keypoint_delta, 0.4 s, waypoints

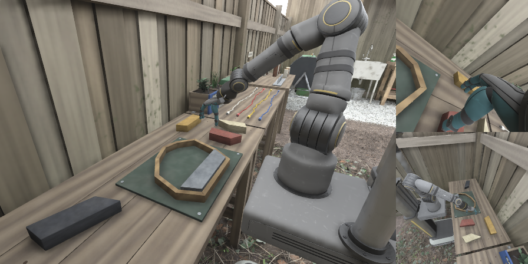R 54 313 802, -5 100 6, -69 -8 71, 72, tips 13 -3 105, 18 82 106, 3 82 106. Base. Camera 1260, 1 42 91, 100 -3 0

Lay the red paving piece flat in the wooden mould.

R504496544470495459555508516t500499500i500500500m500501500 B500500500
